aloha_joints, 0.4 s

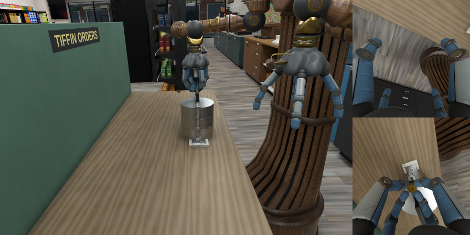R joints 32 86 -90 124 86 -92 -10, 512 -23 214, 0 1 -100, -20 98 1, 27, tips 0 -23 178, 24 0 179, 1 24 178, -24 1 179. L joints 105 79 -77 133 91 -107 169, 377 539 278, 0 0 -100, 79 -61 0, 195, tips 0 110 179, 110 0 179, 0 -110 179, -110 0 179. Torso joints 341. Base. Camera 863 1109 537, -19 -91 -38, -97 23 -5
[1.840, 1.379, -1.345, 2.324, 1.582, -1.865, 2.953, 1.00, 0.000, 0.110, 0.179, 0.110, 0.000, 0.179, 0.000, -0.110, 0.179, -0.110, 0.000, 0.179, 0.556, 1.498, -1.576, 2.163, 1.503, -1.600, -0.168, 0.14, 0.000, -0.023, 0.178, 0.024, 0.000, 0.179, 0.001, 0.024, 0.178, -0.024, 0.001, 0.179, 0.341, 0.000, 0.000, 0.000]

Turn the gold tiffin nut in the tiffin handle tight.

[1.838, 1.382, -1.341, 2.323, 1.587, -1.866, 2.954, 1.00, 0.000, 0.110, 0.179, 0.110, 0.000, 0.179, 0.000, -0.110, 0.179, -0.110, 0.000, 0.179, 0.550, 1.539, -1.537, 2.165, 1.559, -1.610, -0.160, 0.14, 0.000, -0.024, 0.179, 0.024, 0.000, 0.179, 0.000, 0.023, 0.179, -0.025, 0.001, 0.179, 0.338, 0.000, 0.000, 0.000]
